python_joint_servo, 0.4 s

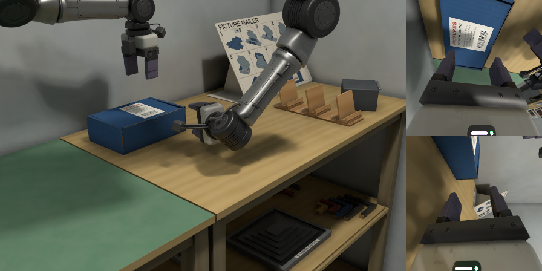R joints 1 35 -90 80 -84 -84 42, 223 -217 81, 99 0 -13, 13 5 99, 60. L joints 44 -1 -86 78 44 -85 12, 375 -121 188, 0 0 -100, -93 -38 0, 70. Torso joints 671. Base. Camera -808 293 488, 83 -42 -37, -46 -89 -2
right.servo_j([0.016, 0.615, -1.563, 1.402, -1.471, -1.464, 0.729])
right.gripper.move(0.060)
left.servo_j([0.761, -0.026, -1.502, 1.368, 0.764, -1.492, 0.215])
left.gripper.move(0.070)
torso.move(0.671)
base.move(0.000, 0.000, 0.000)

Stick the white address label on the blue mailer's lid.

finish()
